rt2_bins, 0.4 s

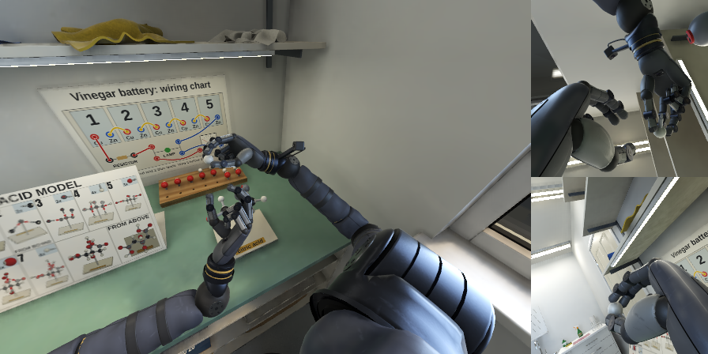R 456 -198 364, -5 100 4, 81 2 58, 14, tips 16 31 124, 24 60 125, 6 61 125, -10 42 57, -21 41 52. L 386 -173 313, 61 -3 79, 37 90 -25, 33, tips 15 -23 124, 24 -71 125, 6 -71 126, -9 -40 66, -21 -39 60. Base. Head -42 38. Camera 114 -57 584, 58 -52 -62, -67 -74 0

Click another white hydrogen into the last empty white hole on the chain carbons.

0 125 129 130 129 127 129 254 128 128 128 128 129 128 128 128 128 128 128 128 128 128 128 132 126 142 77 181 67 168 128 128 128 128 128 128 128 128 128 128 128 128 128 128 128 128 128 128 128 128
